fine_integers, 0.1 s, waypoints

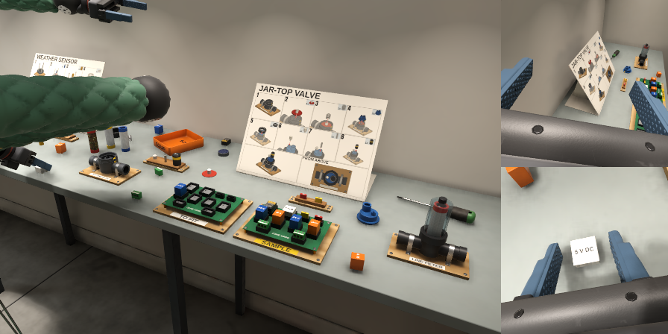R 418 292 28, 68 24 -69, 33 -94 0, 54. L 745 157 482, 63 -76 -16, -77 -60 -21, 110. Base. Camera 137 -977 577, 62 64 -44, 72 -69 1
41827,29162,2784,-27339,-4701,-11595,5362,74474,15672,48205,18073,-10955,17064,11000,0,0,0

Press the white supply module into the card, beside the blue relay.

41796,29192,2820,-27349,-4717,-11587,5362,74406,15763,48215,18070,-10966,17076,11000,7,-6,5
